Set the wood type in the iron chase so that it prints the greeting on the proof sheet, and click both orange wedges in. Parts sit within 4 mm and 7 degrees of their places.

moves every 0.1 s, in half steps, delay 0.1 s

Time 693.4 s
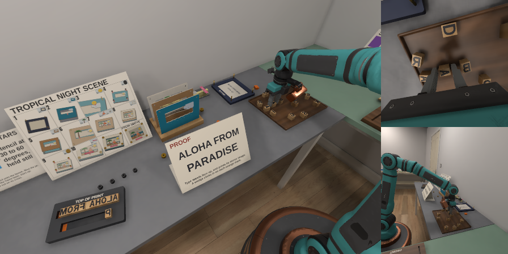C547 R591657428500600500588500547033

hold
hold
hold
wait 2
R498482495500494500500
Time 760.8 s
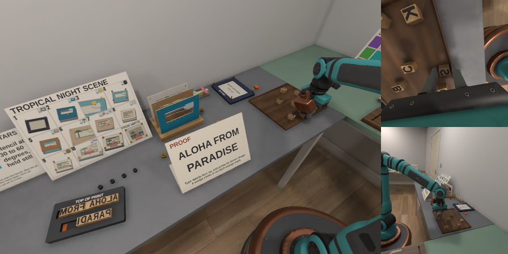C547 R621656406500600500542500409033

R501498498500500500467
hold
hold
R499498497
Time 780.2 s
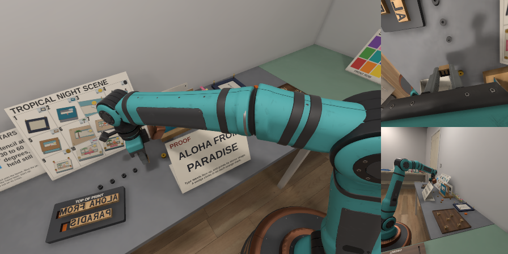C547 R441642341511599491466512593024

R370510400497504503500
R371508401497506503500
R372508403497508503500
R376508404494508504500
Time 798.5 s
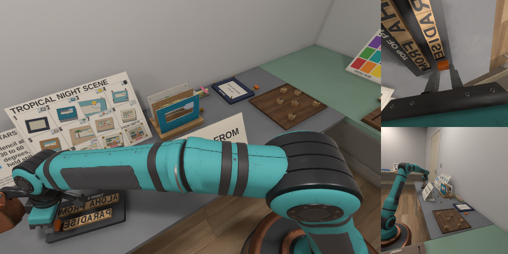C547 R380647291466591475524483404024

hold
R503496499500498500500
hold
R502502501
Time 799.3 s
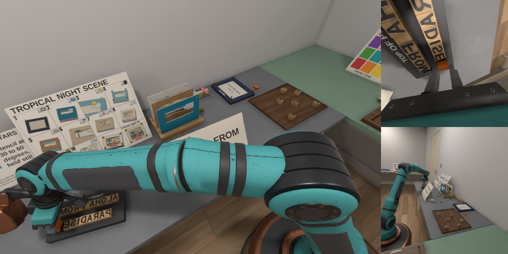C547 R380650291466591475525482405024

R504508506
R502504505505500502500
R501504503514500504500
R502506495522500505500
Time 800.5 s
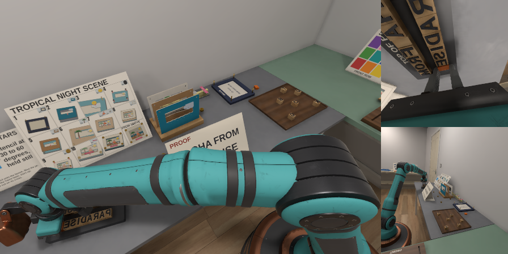C547 R380654292462592491525500403024

R502522496
R500526496
R500530496499500497500
hold
R500528496
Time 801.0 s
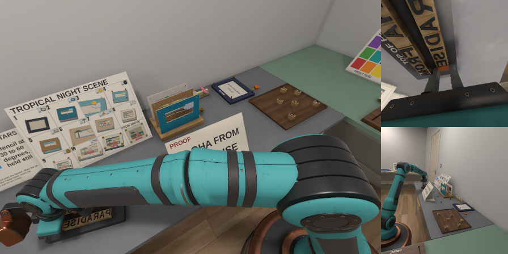C547 R380654292461592491525501403024

R502520496
R503514497
R503508497
R506504496
R506502496
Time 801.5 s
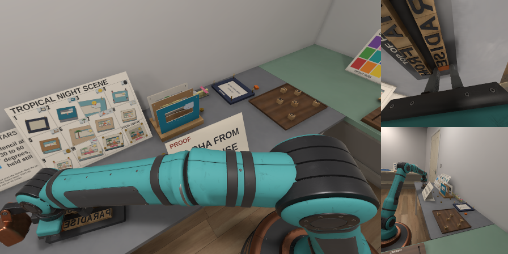C547 R380655292461592491525500403024

hold
hold
R504496495
R504492495
R506490496
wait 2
R505490498498500499510
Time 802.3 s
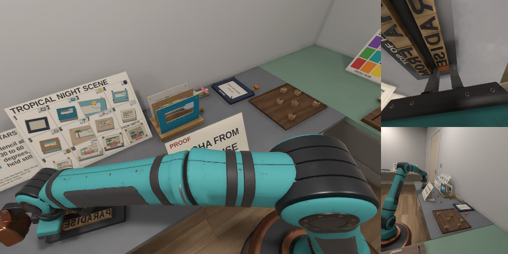C547 R380655292461592491525501403024

R505490498498500499509
hold
hold
R509492499500504500500
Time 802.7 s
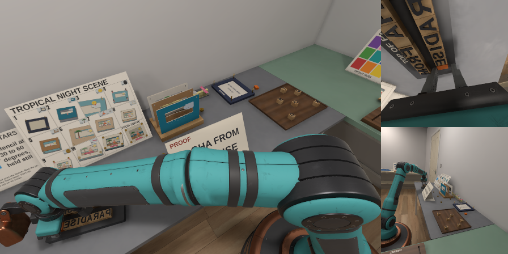C547 R381653291462592490525500403033

R523478501500510500500
R541464511500516500500
R556454527501522503500
R565452548501528503500
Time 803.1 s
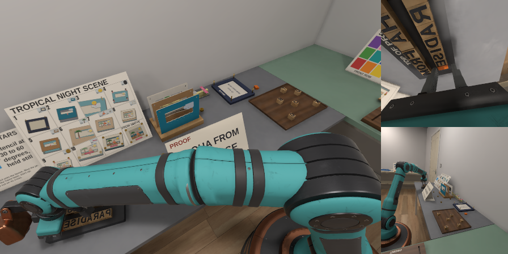C547 R384651292461592492520500402033

R576450568501534504500
R584448583501538502500
R593448594501542504500
R599446598501546504500
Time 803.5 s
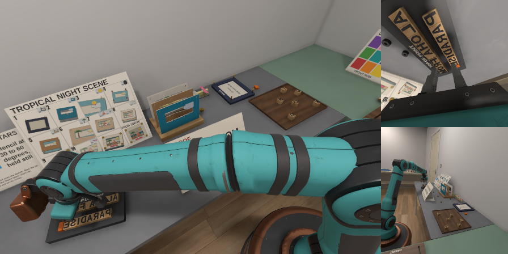C547 R396643303459591500501500400033

R606446602502548504500
R610444600502550504500
R613446600504550504500
R617450598504550504500
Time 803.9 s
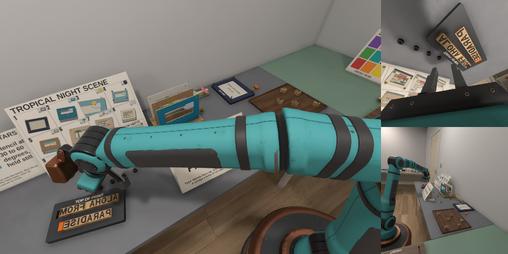C547 R414634320458590512473500404033

R620454598505548505500
R622460594505546505500
R626466592506544504500
R628472590508544503500
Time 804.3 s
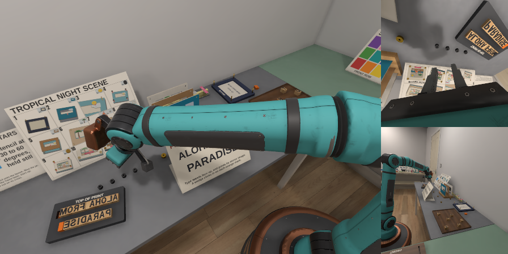C547 R434626337460588526446500416033

R628478589509542505500
R630484587509542504500
R630488589508542505500
R631490590508542504500
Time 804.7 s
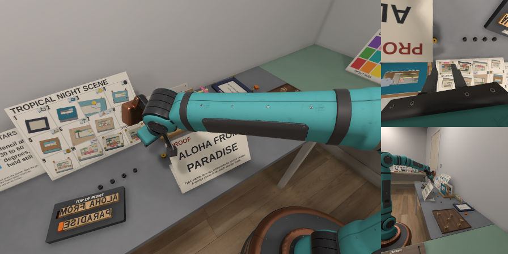C547 R457622353466586539426501433033

R628492594508542504500
R626494595510542502500
R622496598510544501500
R617494603509546502500
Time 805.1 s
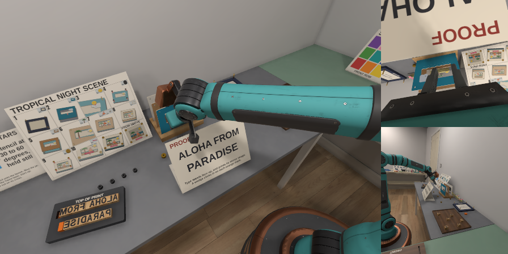C547 R479621370475583550411501454033

R614494608509548501500
R610494615507548500500
R606494619507548499500
R603496621504548500500
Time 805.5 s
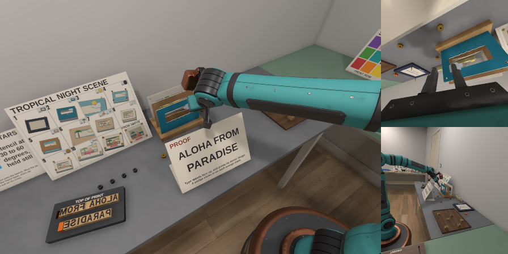C547 R499621388489580559402501481033

R599498624504550500500
R597502626505550497503
R593506628507552497500
R592512629506552497500
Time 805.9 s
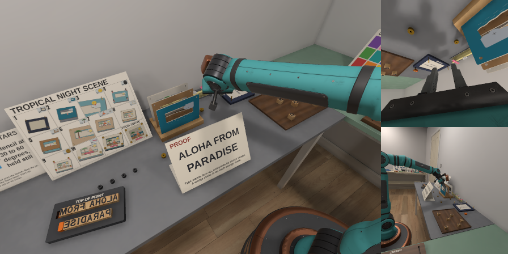C547 R517621410507579561401501510036

R593516628506556496500
R593522624508558496500
R595530621510562495500
R596540616509566494500
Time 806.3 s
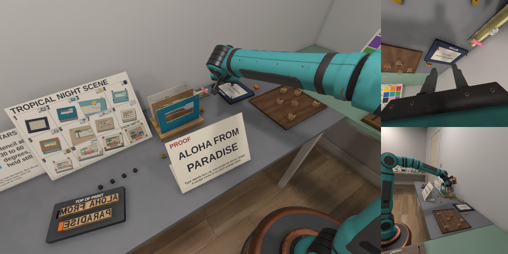C547 R533623432528577558409501542036

R596548610508570491500
R598554601509570490500
R599558593510570488500
R598562582509566489500
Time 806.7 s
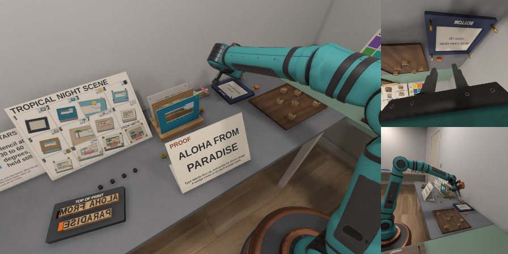C547 R550632452552573545434501575036

R594564570507562489500
R586564555506552489500
R582558540503544490500
R570550523501534491500
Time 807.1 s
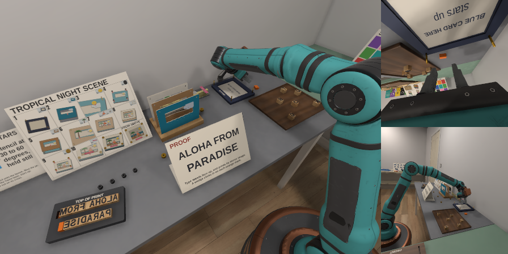C547 R567643465569568524467500594036

R559542511501524494500
R540528502500514496500
R521514498
hold
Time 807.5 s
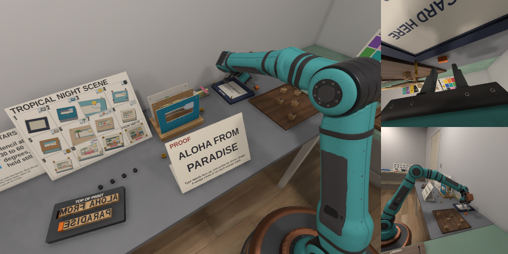C547 R578652469575565513483500599036

hold
hold
R506512501
R515524501
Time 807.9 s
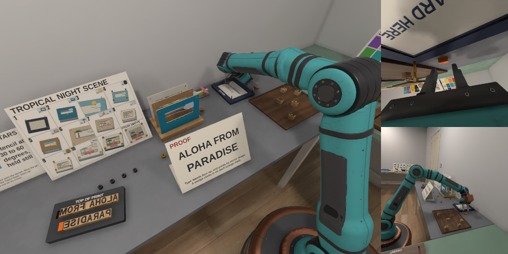C547 R579652469576564512484501599036

R519532502
R515526501
R509514500
hold
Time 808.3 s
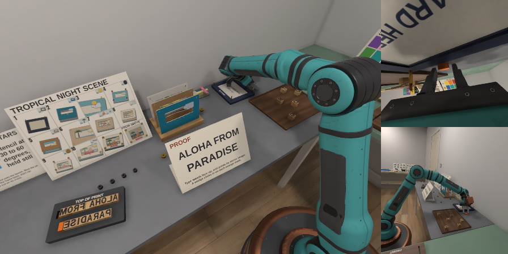C547 R582658469576564512484501599036

hold
R499496497502502501464
hold
hold
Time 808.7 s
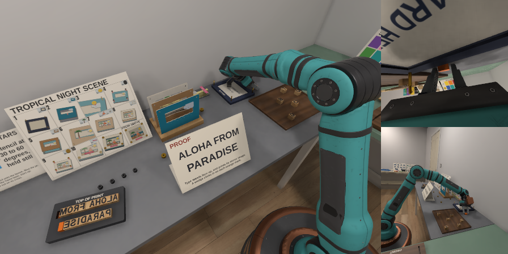C547 R582658469576565512485500599025

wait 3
R499466497
R499438497
R498418495499500502500
R497428488499500506500
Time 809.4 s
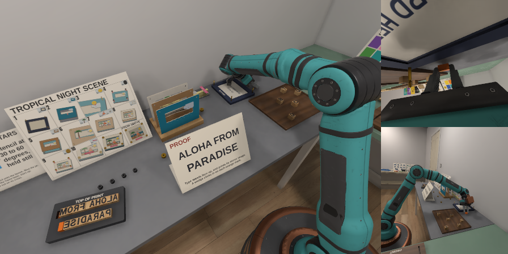C547 R582654470575565512485500599024

R488446465497500525500
R475464435493502548500
R459478397488502578500
R446488372486504598500
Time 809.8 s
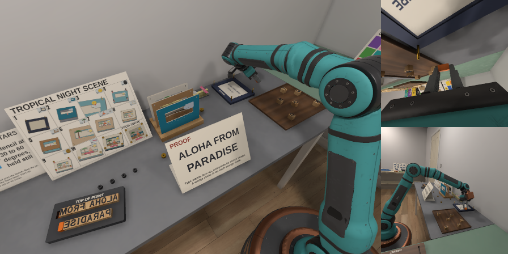C547 R580644465567574510485500599024

R439494358484504612500
R438498356485506615500
R437510358486504614500
R439524361486504611500
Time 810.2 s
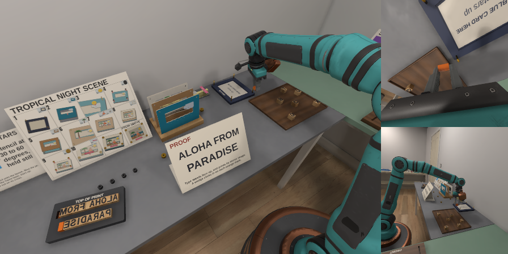C547 R571643442511599501487500599024

R446542378488504597500
R457556403491504578500
R474558437494504550500
R487550467498502526500
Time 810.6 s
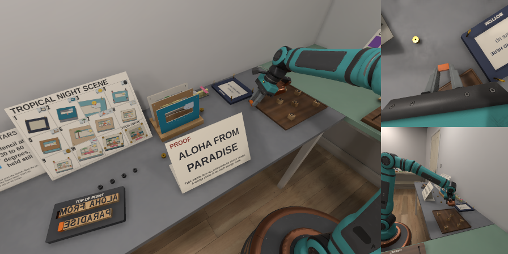C547 R561649420453588495489500599024

R497534486499500510500
R499522494
R500512496
R500506498
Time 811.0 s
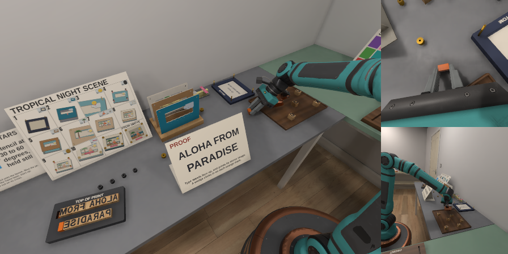C547 R559657416443582494490500599024

R500502498
hold
hold
hold
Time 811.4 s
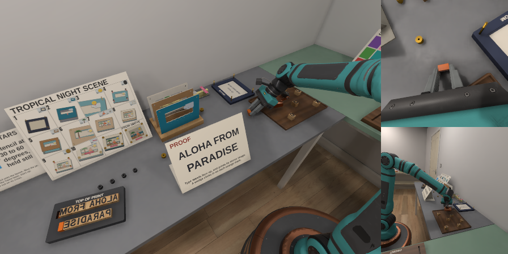C547 R559658416443582494490500599024

R500496496500500500512
hold
R500498498
R500498498
R500498498501500494500
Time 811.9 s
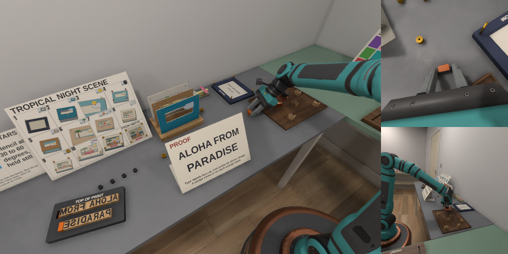C547 R559658416443582494490500599036

R498496498503500477500
R494496497505500455500
R489496495507500431503
R490494497507500419500
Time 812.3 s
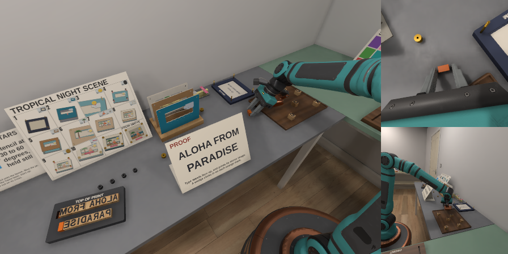C547 R559658416453588495490500599036

R490494498509500426500
R494494500508500444500
hold
R500496498501500488461
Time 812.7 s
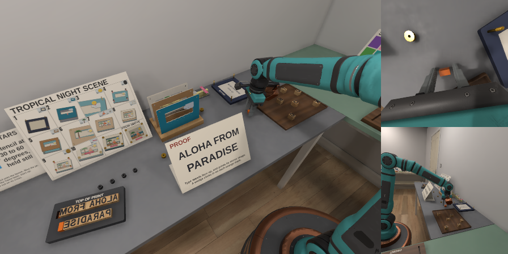C547 R557657415495600499490500600039

hold
hold
hold
hold
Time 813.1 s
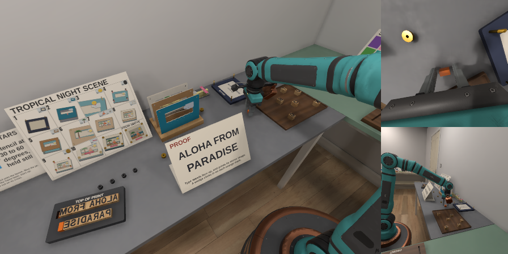C547 R557657416500600500490500600039

hold
hold
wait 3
R492468495
R481440488
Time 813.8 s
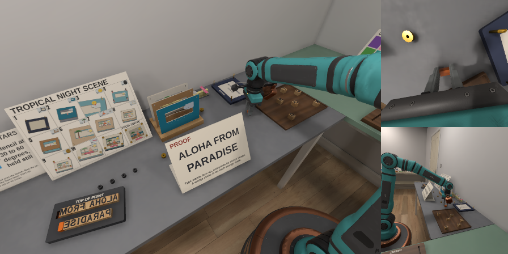C547 R557657415500600500490500600024

R450422473502498500500
R418430458
R385450444504498500500
R366468435504498500500
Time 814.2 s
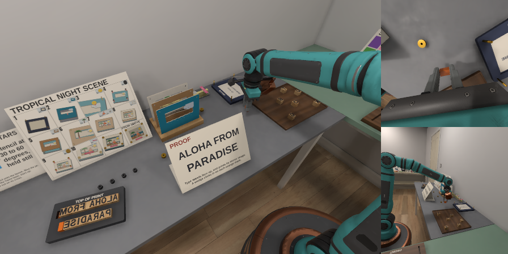C547 R550647412500600501489499599024

R359484430504496502500
R357492428502496502500
R358498427502496502500
R358498426504496502500
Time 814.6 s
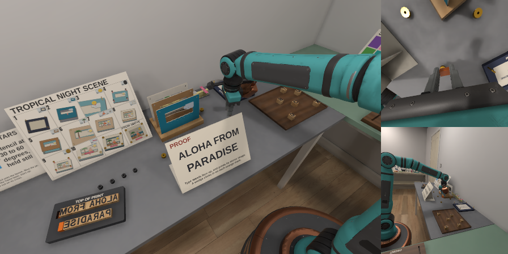C547 R526642400500600503488497599024

R357500425
R359498424504496503500
R359498423
R362498423504496503500
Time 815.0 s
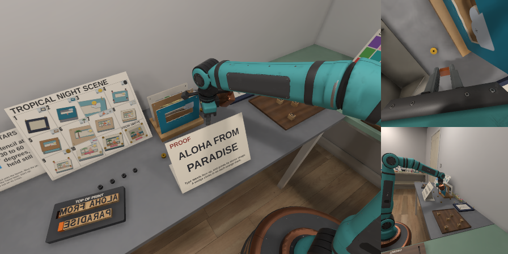C547 R501642387500600505486495599024

R361498420
R363500420504496503500
R363500417
R364500417502496502500
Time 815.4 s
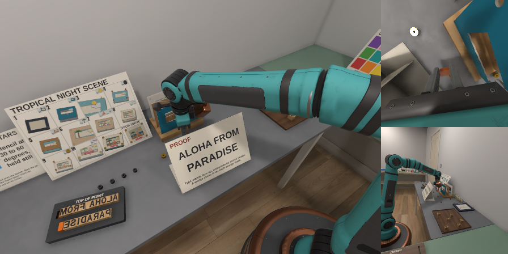C547 R476642374499600508484492598024

R364498416502496502500
R367498416504496503500
R368498413504496503500
R370500410
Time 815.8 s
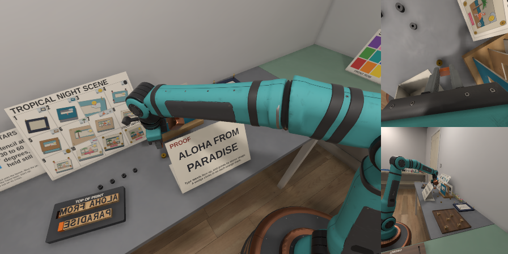C547 R452642359499600509482491598024

R371500410502498502500
R371498409504498503500
R371498409504496503500
R372498407504496503500
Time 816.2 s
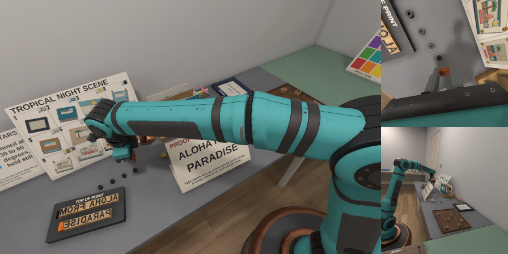C547 R429642343498599512481488597024

R374498406502496502500
R375498406503496503500
R375498405
R376498402504496501500
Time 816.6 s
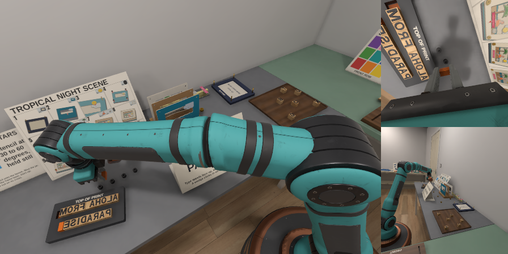C547 R406642326497599514478486597024

R377498404
R382500407503496503500
R400510422
R424520440501498502500
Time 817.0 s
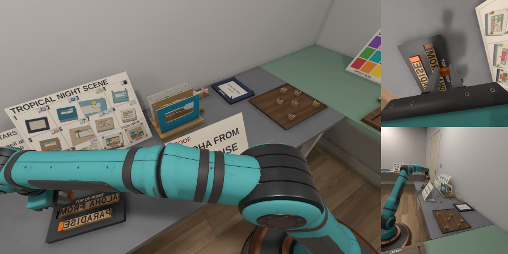C547 R383642309497599516477484596024

R457524464
R482522483
R497510495
hold
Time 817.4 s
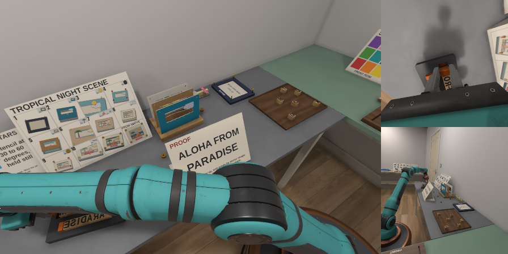C547 R373647301496599517476483596024

hold
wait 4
R504496501
R506496501
hold
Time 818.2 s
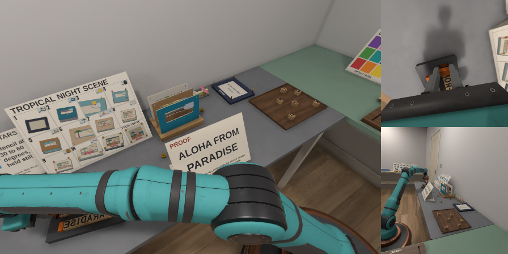C547 R373648301496599517476483596024

R504496499
R502496499
hold
R502498499
R504508499
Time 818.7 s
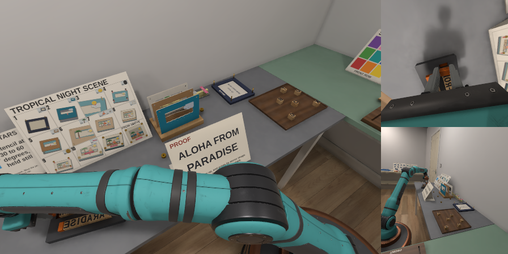C547 R373647301496599517476483596024

R504520499
R504524501
R504522501
R505510497
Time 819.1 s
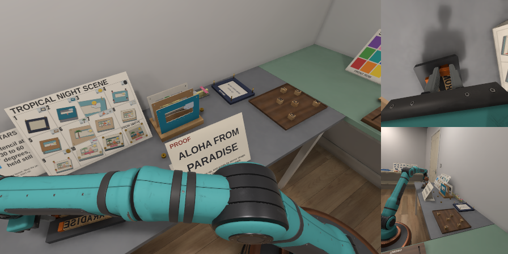C547 R373651301496599517476483596024

R506504493
R503502495492500498500
R503506497483500496500
R502510500473500493500
